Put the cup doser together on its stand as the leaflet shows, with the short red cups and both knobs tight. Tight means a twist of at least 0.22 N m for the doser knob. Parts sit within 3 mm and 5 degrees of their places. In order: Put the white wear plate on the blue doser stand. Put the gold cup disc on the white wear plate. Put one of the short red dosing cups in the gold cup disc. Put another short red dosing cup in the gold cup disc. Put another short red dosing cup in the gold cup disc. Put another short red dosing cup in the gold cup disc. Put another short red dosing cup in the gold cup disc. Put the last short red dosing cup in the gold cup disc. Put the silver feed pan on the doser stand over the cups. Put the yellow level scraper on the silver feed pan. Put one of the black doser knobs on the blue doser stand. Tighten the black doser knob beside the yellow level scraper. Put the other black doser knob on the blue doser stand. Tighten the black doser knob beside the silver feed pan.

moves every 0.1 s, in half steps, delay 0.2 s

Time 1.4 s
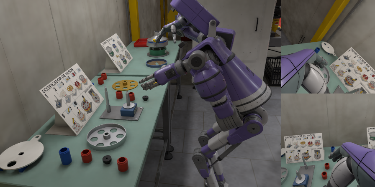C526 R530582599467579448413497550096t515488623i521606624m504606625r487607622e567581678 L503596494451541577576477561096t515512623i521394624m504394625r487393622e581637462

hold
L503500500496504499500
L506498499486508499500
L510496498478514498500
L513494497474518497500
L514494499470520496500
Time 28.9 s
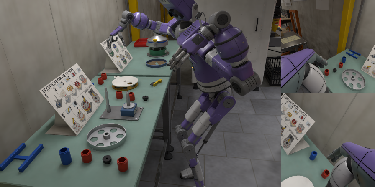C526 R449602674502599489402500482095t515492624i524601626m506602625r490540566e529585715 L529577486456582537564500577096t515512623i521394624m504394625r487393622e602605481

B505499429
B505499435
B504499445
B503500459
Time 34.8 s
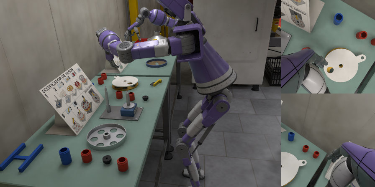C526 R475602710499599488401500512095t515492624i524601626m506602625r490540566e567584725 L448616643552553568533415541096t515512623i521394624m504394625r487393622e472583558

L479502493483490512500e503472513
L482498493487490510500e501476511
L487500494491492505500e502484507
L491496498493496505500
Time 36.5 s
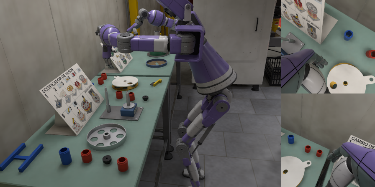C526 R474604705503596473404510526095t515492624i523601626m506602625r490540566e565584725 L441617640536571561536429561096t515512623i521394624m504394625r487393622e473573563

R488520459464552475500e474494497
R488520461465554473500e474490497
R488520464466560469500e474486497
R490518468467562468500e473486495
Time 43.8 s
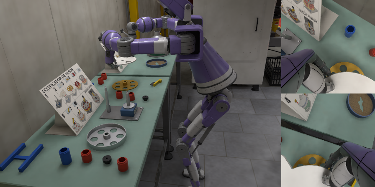C526 R466626681465571438535571561008t515535624i524558626m506557625r490542556e544575721 L444626641534571561535430562007t515465624i521442626m504444625r488441622e473578562

R499498419501486498500 L521498411498488499500
R499502419501486498500 L521502411498488499500
R498500418500486500500 L523500410498488499500
R499500416500486500500 L524502408498488499500
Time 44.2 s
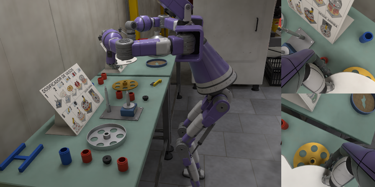C526 R466623665471571436530570564008t515535624i524559626m506557625r490542556e538573718 L447622623528571564529430565007t515465624i521442626m504444625r488441622e473576543

R499500416500486500500 L523500410498488499500e530498413
R498500418502486501500 L521502411500486500500e535496417
R499500416502486501500t501512496i498489496r500501500 L523500410500486500500
R500500415500486500500 L524502408498488499500
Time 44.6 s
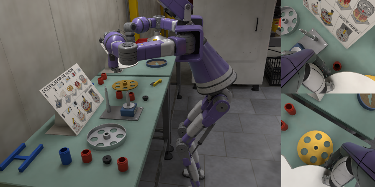C526 R466623648477571433524571567008t515536624i524559626m506557625r490542556e528572712 L451622604522571567523430567007t515465624i521442626m504444625r488441622e478577524

R498498418500486500500e454492459 L523500413498488499500
R498500421500486500500e453490453 L522500417498488499500
R499500432500490500500 L519502430498490499500
R501500446500492500500 L515502445498492499500
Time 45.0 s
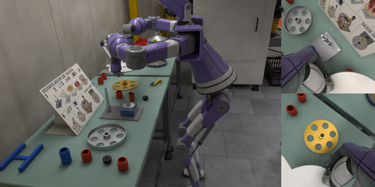C526 R466623630484571431516571569008t515535624i525558626m506557625r490543556e518572704 L456622586515571569516430569007t515465624i521442626m504444625r488441622e487577507

R499500470 L507502470
L503500490
R500500500
hold
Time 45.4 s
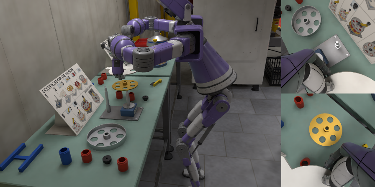C526 R466623621487570430513571569008t515535624i525558626m506557625r490543556e511571697 L458622576512571569513430570007t515465624i521442626m504444625r488441622e495577498

L499502502500500500500 B500500501
Lt502488496m501504498r500503498 B500501510
L500500500 B501503525
B501506543
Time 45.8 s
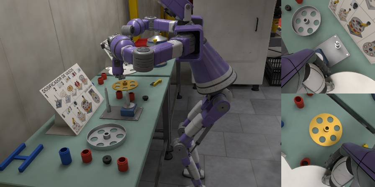C526 R466623621487570430513571569007t515535624i525558626m506557625r490543556e511571697 L458622576512571569512430570007t515465624i521442626m504444625r488441622e495577498

B501508557
Lr500502499 B501509565
B501509569
B501509567
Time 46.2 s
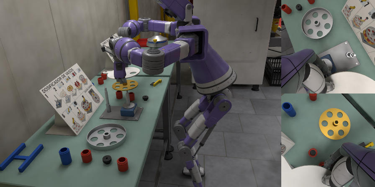C526 R463623604497570429504571570008t515535624i525558626m506557625r490543556e500571688 L461622558503571570503430571007t516465624i521442626m504444625r488441621e506577487

B501508558
B501506544
B501503528
hold
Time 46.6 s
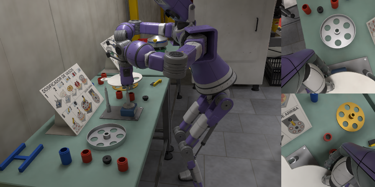C526 R462623580510570430491571570008t515535624i525558626m506557625r490543556e483571668 L469622534490571570490429570007t516465624i521442626m504444625r487441621e527577472

hold
hold
hold
hold
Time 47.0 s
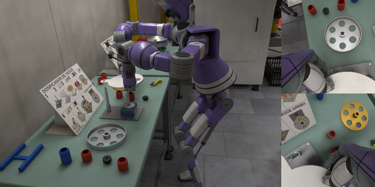C526 R463623576512570430489571569008t515535624i525558626m506557625r490543556e479571663 L471622531488571569488429570007t516465624i521442626m504444625r487441621e532577469

R503512500501502506500 L500514500501502506500
R507524501502504510500 L500530500502504510500
R506536499 L501542498501504508500
R503542500502500504500 L498544499
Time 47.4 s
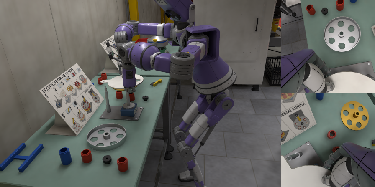C526 R463624576510570430489571570008t515535624i525558626m506557625r490543556e480571663 L471623531487571570490429570007t516465624i521442626m504444625r487441621e533577469

R500542500 L497540500498500499500
R499538502500500500500i497489496 L499536502
R500534500 L500532500
R500532500501500498500 L502530501498500499500
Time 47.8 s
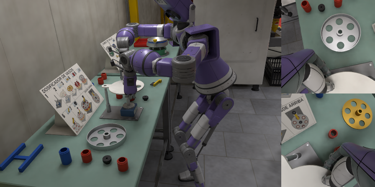C526 R463633576507571430487570570007t515535624i525558626m506557625r490543556e479575663 L470633531486570570493428569007t516465624i521442626m504444625r487441621e535581469

R500520500 L500520500
R500508500
L500500500498500499500
hold
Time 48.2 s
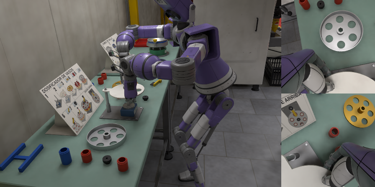C526 R463638576508571430488570570008t515535624i524558626m506557625r490543556e479579663 L470638531486570570492429570007t516465624i521442626m504444625r487441621e534583469

hold
R500504500 L502504501
R499510502 L502510501
R499516502 L502516501
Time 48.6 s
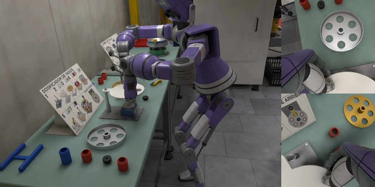C526 R463638576508571430488570570008t515535624i524558626m506557625r490543556e479579663 L470638531487570570492429570007t516465624i521442626m504444625r487441621e534583469

R500518500 L500518500t501489497m500504499
R500522500 L500520500
R500524500 L500524500
R500534500500500503500 L500536500499498502500
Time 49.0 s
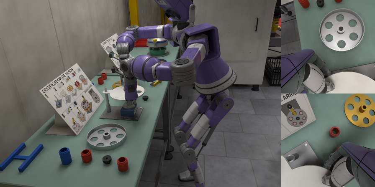C526 R463641576508571430488570570008t515535624i524558626m506557625r490543556e479580663 L471641531487570570492429570007t516465624i521442626m504444626r487441621e534584469

R501544498 L500546500
R501552498e499520494 L502552501e499512502
R500552500502500501500 L500552500e499514502
R500548500 L500548500499500502500e497514503
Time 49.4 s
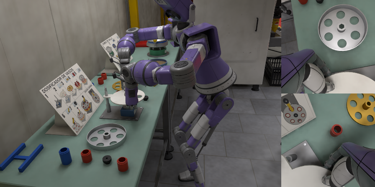C526 R463648576508571430487570570008t515535624i524558626m506557625r490543556e480584663 L471648531486570570492429570007t515465624i521442626m504444626r487441621e534587469

R500544500500500503500 L502546501e497514503
R500532500500500503500 L500534500499500502500
R500522500 L499522502
R501512498 L500512500
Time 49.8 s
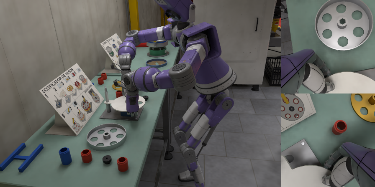C526 R463659576507571430486570570008t515535624i524558626m506557625r490543556e480588662 L471659531485570570493429570007t515465624i521442626m504444626r487441621e534589470

hold
hold
Rt501509497i498491497m500496498 L500500500500500500500t500491497i500508497m500503498r500501500
Rt500503499i499497499m500499499 Lt500497499i500503499m500501499
Rt500499500i500501500m500501500 Lt500501500i500499500m500499500r500499500
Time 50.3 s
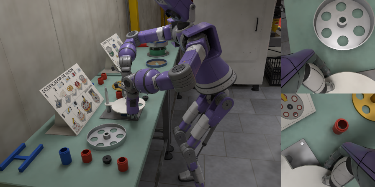C526 R463661576507571430486570570008t515535624i524558626m506557625r490543556e480590661 L471661531485570570493429570007t516465624i521442626m504444626r487441621e533591470

Rt500499500i500501500m500502500 Lt500501500i500499500m500499500
Rt500498500i500502500m500502500 Lt500502500i500498500m500498500r500498500
Rt500498500i500502500m500502500 Lt500503500i500498500m500497500r500497500
Rt500494500i500507499m500506500r500499502 Lt500506500i500494500m500493500r500494500
Rt500488500i500509499m500509500r500499505 Lt500512500i500490500m500489500r500490500
Rm500508500r500499505 Lt500508500i500492499r500493500
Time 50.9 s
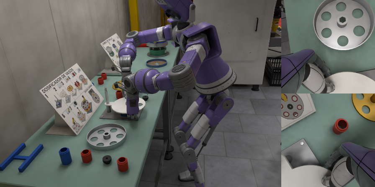C526 R463661576507571430486570570013t515533624i524561626m506560625r490543556e480590661 L471661531485570570493429570012t515468624i521440626m504442626r487439621e534591470

Rt500496500i500503500r500499506 L500500500t500503500
Rr500499505 Li500499500
Rt500502501r500499504
hold
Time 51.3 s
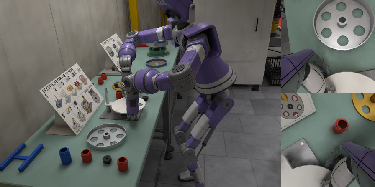C526 R463661576507571430486570570032t515522624i524569625m506569625r490542561e480590661 L471661531485570570493429570031t515477624i521431625m504431626r487430621e533591470

hold
Rr500500501
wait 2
R497500513t500495500i500505500m500506500 L503500487
R495498527t500489500i500511500m500511500 L505498475
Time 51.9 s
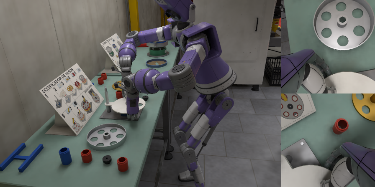C526 R463661576507571430486570570030t515524625i524569625m506569625r490541566e480590661 L471661531485570570493429570030t515476624i521430626m504431626r487430621e533591470

R496486530i500511500m500511500 L505488473
R496468523 L504472477
R497438516 L501442486
R496416517503500500500 L501414493
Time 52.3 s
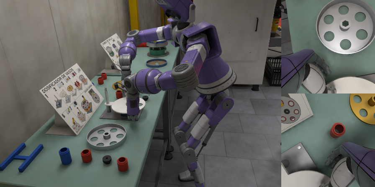C526 R463660580507571430486570570048t515516625i524578625m506579625r490541566e481589665 L471661527485570570493429570030t515476624i521430626m504431626r487430621e536590469

R496430546512498505500t500499500 L503398497
R493458580519496508500 L506396492
R493484603525496510500e526468553 L522412467
R492496613527496512500e532472555 L543430439
